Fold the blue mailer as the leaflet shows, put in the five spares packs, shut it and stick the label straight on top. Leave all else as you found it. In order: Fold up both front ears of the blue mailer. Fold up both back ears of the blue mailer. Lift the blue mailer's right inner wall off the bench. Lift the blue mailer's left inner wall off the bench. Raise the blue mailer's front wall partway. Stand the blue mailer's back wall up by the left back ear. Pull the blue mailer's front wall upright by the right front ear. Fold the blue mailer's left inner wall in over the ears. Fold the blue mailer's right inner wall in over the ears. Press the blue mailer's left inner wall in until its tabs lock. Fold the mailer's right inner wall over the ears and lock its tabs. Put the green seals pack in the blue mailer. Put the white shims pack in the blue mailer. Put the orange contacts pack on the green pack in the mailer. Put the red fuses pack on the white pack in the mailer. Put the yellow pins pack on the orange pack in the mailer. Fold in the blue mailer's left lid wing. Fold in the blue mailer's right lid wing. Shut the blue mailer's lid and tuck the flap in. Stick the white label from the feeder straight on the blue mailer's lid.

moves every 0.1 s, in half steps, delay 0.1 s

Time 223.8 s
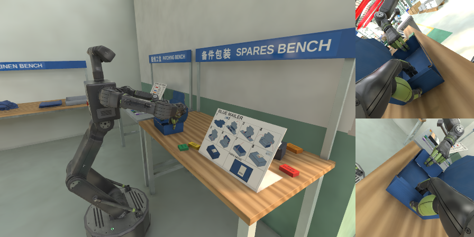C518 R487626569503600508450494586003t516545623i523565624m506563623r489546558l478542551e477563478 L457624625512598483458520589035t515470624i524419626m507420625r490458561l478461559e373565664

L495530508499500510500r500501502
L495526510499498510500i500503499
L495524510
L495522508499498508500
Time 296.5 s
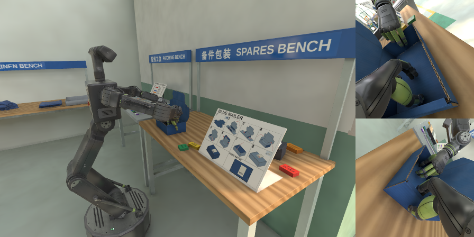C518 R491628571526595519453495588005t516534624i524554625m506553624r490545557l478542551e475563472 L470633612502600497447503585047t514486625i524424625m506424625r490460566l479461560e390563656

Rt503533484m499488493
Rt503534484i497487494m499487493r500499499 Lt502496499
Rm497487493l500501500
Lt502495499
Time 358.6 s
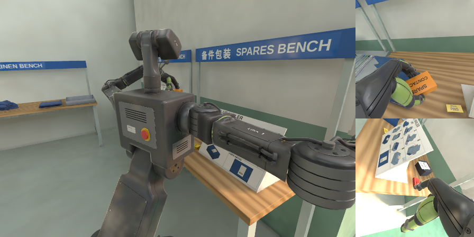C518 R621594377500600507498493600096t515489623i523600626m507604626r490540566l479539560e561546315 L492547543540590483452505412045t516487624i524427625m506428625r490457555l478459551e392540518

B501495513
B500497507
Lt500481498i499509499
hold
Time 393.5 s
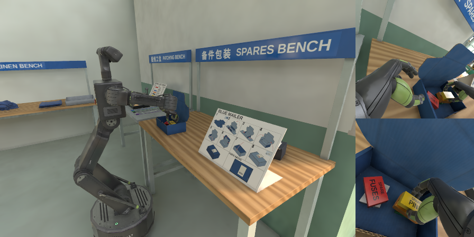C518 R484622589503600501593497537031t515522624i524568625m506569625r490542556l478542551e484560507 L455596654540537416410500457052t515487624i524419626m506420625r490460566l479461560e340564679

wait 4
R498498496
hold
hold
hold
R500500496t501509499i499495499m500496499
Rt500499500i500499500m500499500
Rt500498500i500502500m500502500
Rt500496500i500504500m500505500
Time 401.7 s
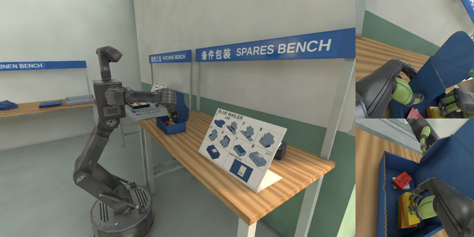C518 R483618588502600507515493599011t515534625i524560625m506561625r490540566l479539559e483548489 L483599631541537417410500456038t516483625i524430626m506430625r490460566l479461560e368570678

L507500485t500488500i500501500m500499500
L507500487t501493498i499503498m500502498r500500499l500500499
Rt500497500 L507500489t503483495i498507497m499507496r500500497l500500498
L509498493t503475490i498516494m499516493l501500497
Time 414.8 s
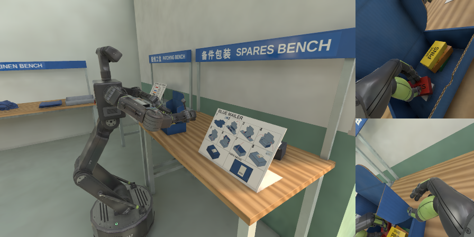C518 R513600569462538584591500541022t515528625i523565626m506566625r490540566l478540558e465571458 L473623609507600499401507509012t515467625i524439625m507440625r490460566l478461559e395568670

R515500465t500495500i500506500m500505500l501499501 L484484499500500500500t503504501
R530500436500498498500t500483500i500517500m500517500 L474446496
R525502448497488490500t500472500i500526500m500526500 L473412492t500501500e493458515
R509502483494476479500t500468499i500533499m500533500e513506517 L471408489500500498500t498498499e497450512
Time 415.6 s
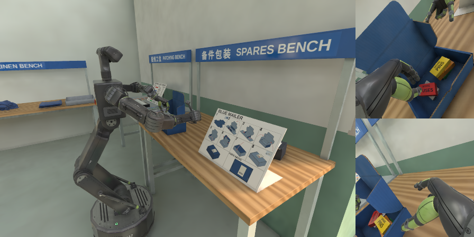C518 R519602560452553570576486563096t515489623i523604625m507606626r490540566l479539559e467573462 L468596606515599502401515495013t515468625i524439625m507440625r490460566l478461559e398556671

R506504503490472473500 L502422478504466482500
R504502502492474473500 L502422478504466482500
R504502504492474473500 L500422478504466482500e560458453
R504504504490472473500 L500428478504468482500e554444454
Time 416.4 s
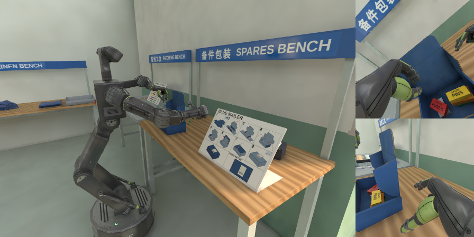C518 R522606560454579541535474590096t515488623i523605624m507606626r490540566l479539559e476572477 L470572599531594514415534461013t515467625i524439625m507440625r490460566l478461559e415541657

R502504504490474475500
R502502504490472475500
R502506504490472473500
R502504502490472473500
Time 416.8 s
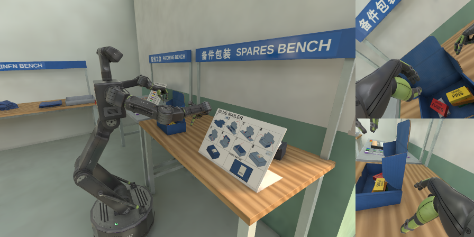C518 R524608560463589527511476596096t515488623i523605624m507606626r490540566l479539559e479569483 L470572599531594514415534461013t515467625i524439625m507440625r490460566l478461559e415540657

R500504502490472473500
R500506504490474475500
R500506504490474475500
R500506502490472473500
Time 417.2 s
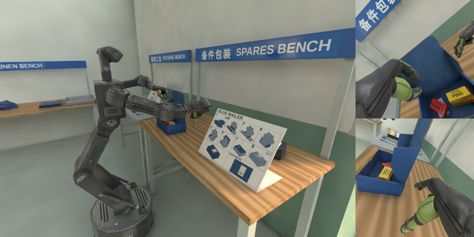C518 R525610560477596514487483598096t515488623i523605624m507606626r490540566l479539559e481567489 L470572599531594514415534461013t515467625i523439625m507440625r490460566l478461559e415540657

R500504504492472473500
R500504504492474475500
R500504502492480481500
R498500502495486488500
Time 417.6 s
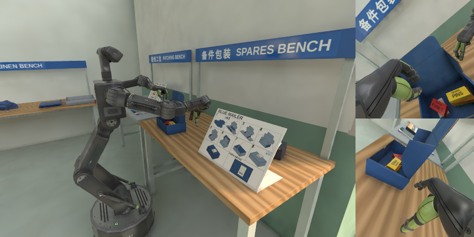C518 R526612560492600505466493594096t515488623i523605624m507606626r490540566l479539559e482565492 L470572599531594514415534461013t515467625i524439625m507440625r490460566l478461559e415540657

hold
R496498500500498498500
hold
hold
hold
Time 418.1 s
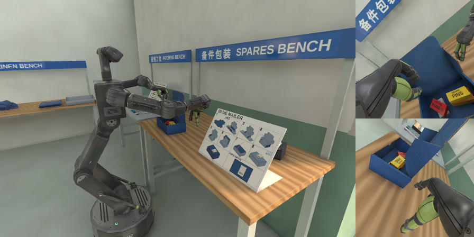C518 R526612560495600504463494593096t515488623i523605624m507606626r490540566l479539559e482565492 L470572599531594514415534461013t515467625i524439625m507440625r490460566l478461559e415540657

L496498502
L494498503
R494496499
hold
L496498502
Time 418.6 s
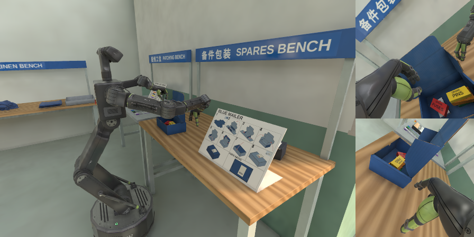C518 R526612560495600504463494593096t515488623i523605624m507606626r490540566l479539559e482565491 L470572599531594514415534461013t515467625i524439625m507440625r490460566l478461559e415540657

R496498502
hold
Li500498501m500499500
Lt499509502i501488503m500493501r500501504l501500501
Lt499524502i500473503m499479503r500501521l502504511
Lt500537500i499466500m498465502r497478548l499493535
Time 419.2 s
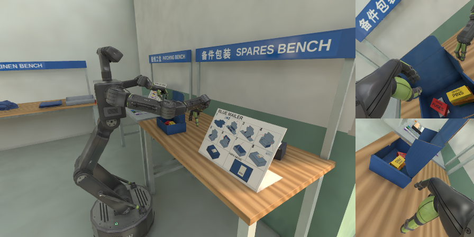C518 R526612560495600504463494593096t515488623i523605624m507606626r490540566l479539559e482565491 L469572600531594514415534461023t515472626i524432627m507436626r490461569l479461560e415540658

Lt501535497i497468496m498464499r496441550l495462547
Lt501523496m498476497r496440532l490436531
Lm499487497r500460508l493448510
Lr501481498l498469493
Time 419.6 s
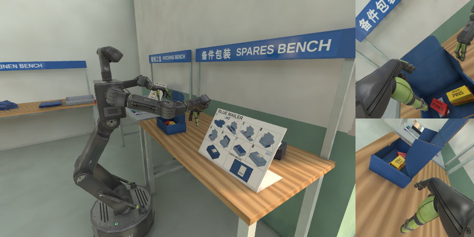C518 R526612560495600504463494593096t515488623i523605624m507606626r490540566l479539559e482565491 L469572600531594514415534461096t515510624i522396625m504397626r486406623l472414610e415540658

Ll501489494
hold
hold
hold
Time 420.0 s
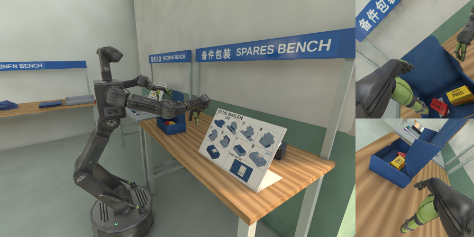C518 R526612560495600504463494593096t515488623i523605624m507606626r490540566l479539559e482565491 L469572600531594514415534461096t515512623i521395624m504394625r487394621l473399604e415540658

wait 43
L524460504502500496500e496456498
L551424508505500490500e497434490
L561406509505498488500e499442488
L561412511503500490500
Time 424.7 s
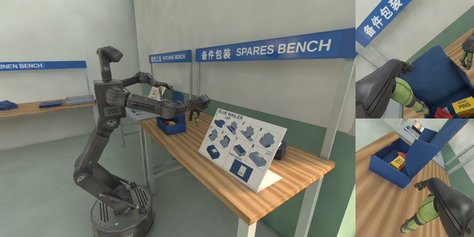C518 R526612560495600504463494593096t515488623i523605624m507606626r490540566l479539559e482565491 L479559601536592517417539461096t515512623i521395624m504394625r487394621l473399604e414530656

L569420518503500492500
L574434526503500492500
L583450537
L590466546e511496485
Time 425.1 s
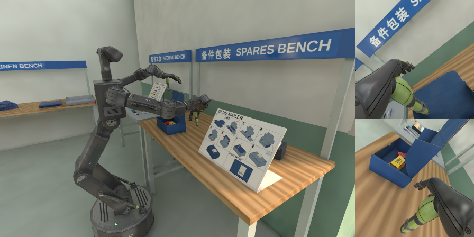C518 R526612560495600504463494593096t515488623i523605624m507606626r490540566l479539559e482565491 L496545606539590519418543462096t515512623i521395624m504394625r487394621l473399604e416526653

L594488548e515504483
L588510546e519520484
L559544533e517532491
L525566516
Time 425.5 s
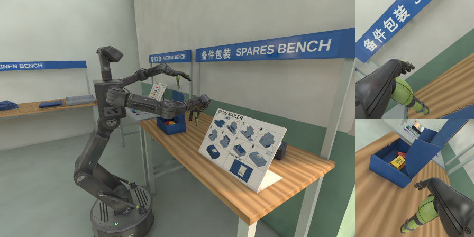C518 R526612560495600504463494593096t515488623i523605624m507606626r490540566l479539559e482565491 L514547615539590518418543462096t515512623i521395624m504393625r487394621l473399604e419528649

L488564497
L461548485
L440530475500500502500
R495498508 L426518468497498506500
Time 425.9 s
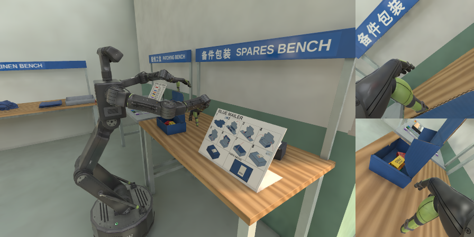C518 R526612560495600504463494593096t515488623i523605624m507606626r490540566l479539559e482565491 L510558613540590518418544462096t515512623i521395624m504393625r487394621l473399604e419534652

R486508543e505498531 L423520463495500512500e493498507
R475520584 L427528466492500517500e496500506
R467524604 L430536470490500521500t500502499e500508502
R467522600 L434544472488500523500e500514504
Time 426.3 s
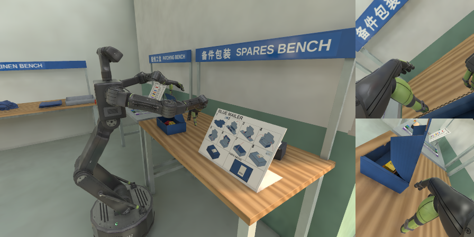C518 R522615574494600504463494593096t515488623i523605624m507606626r490540566l479539559e483566500 L492564605530594514414533460096t515509624i521395624m504393625r487394621l473399604e417535654

R476514570500498500500 L440548473490500519500t499504499
R487506535 L446546475495500514500t499505498
R495500510500500498500 L450546476495500512500
R496498500 L456544478495500510500t499504498
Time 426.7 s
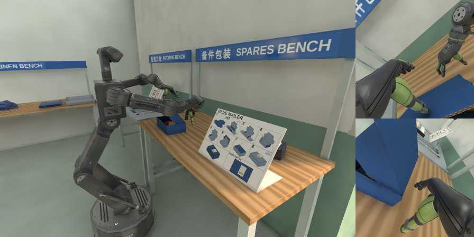C518 R519618584495600503462495593096t515488623i523605624m507606626r490540566l479539559e482567508 L481575599519598509411521458096t515511623i521395624m504393625r487394621l473399604e417539655

L471528485497500508500
Lt500503499
Lt500501500
Lt501499500
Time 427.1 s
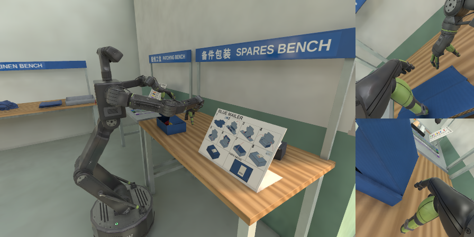C518 R519618584495600504463495593096t515488623i523605624m507606626r490540566l479539559e482567507 L477579597515599507411517458096t515512622i521395624m504393625r487394621l473399604e417541655

Lt501498501
Lt501497501
Lt501497501
Lt501497501
L498500498
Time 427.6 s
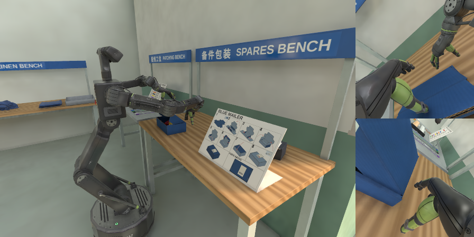C518 R519618584495600504463495593096t515488623i523605624m507606626r490540566l479539559e482567508 L477579597515599507411517458096t516508624i521395624m504393625r487394621l473399604e417541655

hold
L498498500t500500499
hold
hold
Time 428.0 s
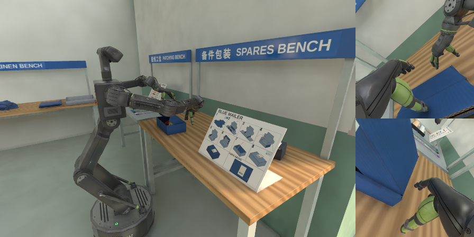C518 R519618584495600504463495593096t515488623i523605624m507606626r490540566l479539559e482567508 L477579597515599507411517458096t516507623i521395624m504393625r487394621l473399604e418541654

Lt501500500
hold
hold
hold
hold
Lt500501500
hold
hold
hold
hold
hold
hold
hold
Lt499501500
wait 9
Lt499502499
hold
hold
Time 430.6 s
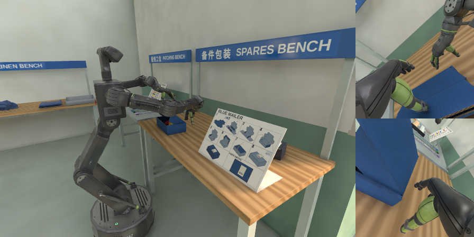C518 R519618584495600504463495593096t515488623i523605624m507606626r490540566l479539559e482567507 L477579597515599507411517458096t516506624i521395624m504393625r487394621l473398603e418541654

Lt499500500
hold
hold
Lt500501500
Lt500501500
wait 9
Lt500501500
hold
hold
hold
hold
Lt500502499
hold
hold
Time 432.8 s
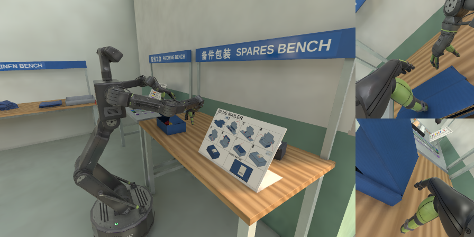C518 R519618584495600504463495593096t515488623i523605624m507606626r490540566l479539559e482567507 L477579597515599507411517458096t516506624i521395624m504393625r487394621l472397603e418541654

hold
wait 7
R487500517 L484524495498500504500
R477502536 L471548487495500508500
R463506559 L467560487495500510500t501501500e502530498
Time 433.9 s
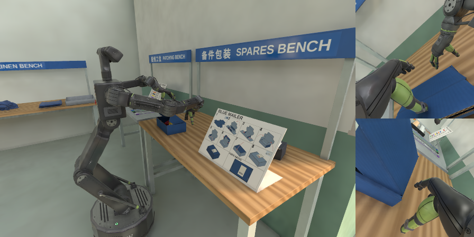C518 R518618586495600504463494593096t515488623i523605624m507606626r490540566l479539559e482568509 L475582596513599506410515458096t515507623i521395624m504393625r487394621l472397603e418544655

R456508573 L469560487497500510500e502528498
R451510580 L471562489497500508500e500532500
R453510576 L473566490
R461504553 L477562490
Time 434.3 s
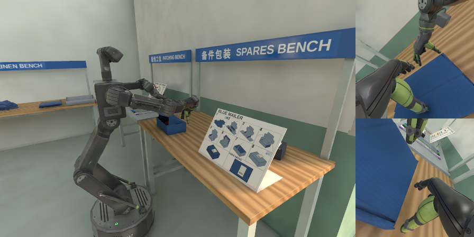C518 R509621602495600503462495593096t515488623i523605624m507606626r490540566l479539559e480569520 L469596594507600504410508458096t517507623i521395624m504393625r487394621l472397603e418551654

R469500530 L481562490500500496500
R477500516 L485556493503500492500t499501500
R479500512 L488548495507500489500
R485500507 L492540497510500481500
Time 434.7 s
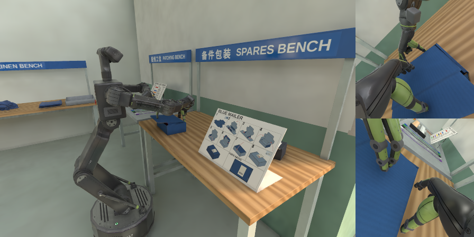C518 R504621608495600503463495593096t515488623i523605624m507606626r490540566l479539559e480570522 L466607592510599504410510458096t516507623i521395624m504393625r487394621l472397603e418558654

L494534497512500475500e505522488
L496526500515500471500e509514483
L500522500515500471500t499499500e510518481
L500518502510500481500
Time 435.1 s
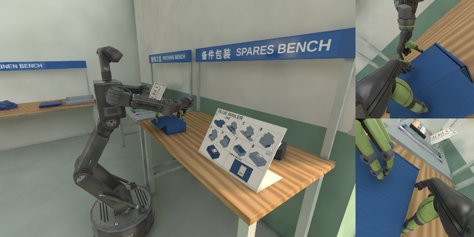C518 R502622609495600504463495593096t515488623i523605624m507606626r490540566l479539559e479570522 L466614592528595513414531460096t516509623i521395624m504393625r487394621l472397603e420563650

hold
hold
hold
Lt501501500
